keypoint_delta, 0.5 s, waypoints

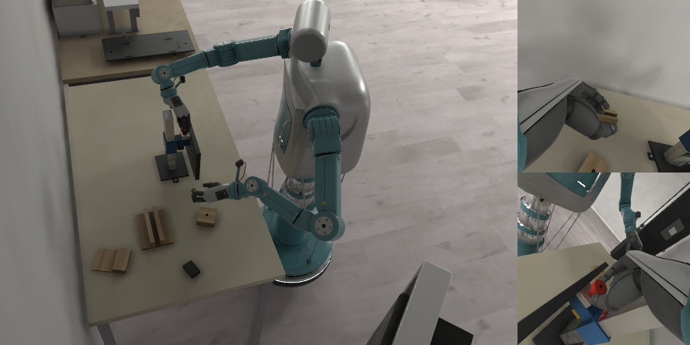R -179 1379 1375, 9 99 -13, 56 -16 -81, 14, tips 15 26 124, 15 68 125, 7 43 73. L -90 1374 1071, -54 57 62, 75 0 66, 30, tips 16 -24 124, 21 -70 125, 4 -69 125. Base. Camera 1596, 7 76 64, 100 -9 0

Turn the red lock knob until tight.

R514500504496498487448502505t505530489i505468487m500500494 L500499500505500504498500498t500500500i501500500m500500500 B500500500
